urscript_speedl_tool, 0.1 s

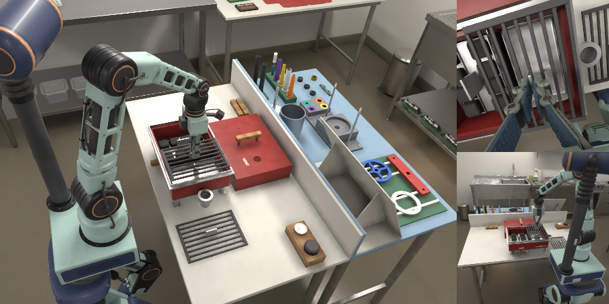R -59 955 962, 0 100 0, 37 0 -93, 5. Base. Camera 1940, 4 70 71, 100 -6 0

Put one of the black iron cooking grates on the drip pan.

speedl(in_tool([0.001, 0.002, 0.039, 0.00, 0.00, 0.00]), a=5)
rq_move(255)
set_base([0.000, 0.000, 0.00])
